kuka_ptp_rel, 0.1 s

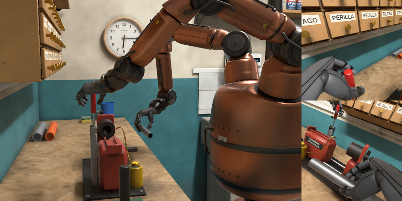R joints 33 58 -22 115 -72 -65 30, 398 -290 1001, 20 51 -84, 96 8 27, 18, tips 13 19 104, 17 50 104, 3 49 105, -11 49 103. L joints 0 60 7 87 -68 -22 69, 622 -53 1159, 2 -69 -73, -97 17 -18, 32, tips 13 -17 104, 18 -59 105, 4 -63 105, -10 -65 102. Torso joints 358. Camera 665 1045 1301, -22 -97 -13, -98 22 0

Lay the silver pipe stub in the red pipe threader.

R: PTP_REL {A1 -1.44, A2 -3.06, A3 0.49, A4 2.33, A5 0.30, A6 0.52, A7 0.27}
R: GRIP(3.0)
L: GRIP(31.5)
L: SET_thumb({thumb_x 0.2, thumb_y -1.5, thumb_z -0.5})
